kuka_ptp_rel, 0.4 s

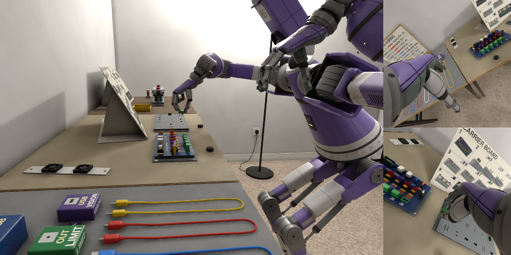R joints 130 47 -87 116 -119 81 -111, 559 -130 103, 0 0 -100, 100 1 0, 8, tips 15 35 124, 24 58 125, 6 57 125, -10 44 55. L joints 148 97 -61 127 100 -100 31, 348 367 259, 0 0 -100, -100 0 0, 96, tips 15 12 123, 21 -106 124, 4 -106 125, -13 -107 122. Torso joints 282. Base. Camera 633 942 317, -10 -96 -26, -99 10 1

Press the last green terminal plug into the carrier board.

R: PTP_REL {A1 -0.82, A2 -15.17, A3 -1.23, A4 -5.48, A5 -3.07, A6 3.98, A7 9.67}
R: GRIP(0.0)
L: PTP_REL {A1 0.06, A2 -0.12, A3 0.09, A4 -0.10, A5 0.03, A6 -0.14, A7 0.03}
